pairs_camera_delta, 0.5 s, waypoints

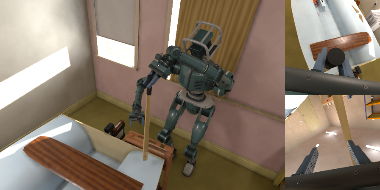R -36 200 1376, 4 48 -88, 100 -10 -1, 70. L 25 -54 1026, -63 78 6, -55 -50 67, 26. Base. Camera 1873, 4 -82 -58

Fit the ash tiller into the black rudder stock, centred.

R: position x=+51 y=-10 z=-93 rotation rx=-26.5 ry=-7.0 rz=-0.1 | L: position x=+0 y=-1 z=+0 grip=-10 | base forward=+0 left=+0 turn_left=+0.0
